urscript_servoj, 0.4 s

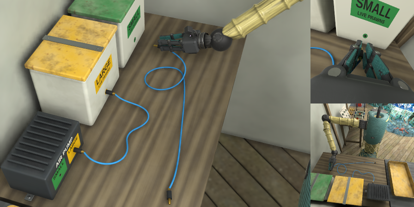R joints 124 67 26 111 -26 31 130, 825 -456 870, 94 13 -30, 14 -99 -1, 14. Torso joints 572. Base. Camera 302 726 1933, 29 -61 -74, -90 -43 0
servoj([2.1621, 1.1663, 0.4464, 1.9440, -0.4453, 0.5405, 2.2675])
rq_move(222)
set_torso([0.572])
set_base([0.000, 0.000, 0.0000])

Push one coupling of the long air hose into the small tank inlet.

servoj([2.1508, 1.1637, 0.4514, 1.9389, -0.4584, 0.5572, 2.2780])
rq_move(255)
set_base([0.000, 0.000, -0.0001])
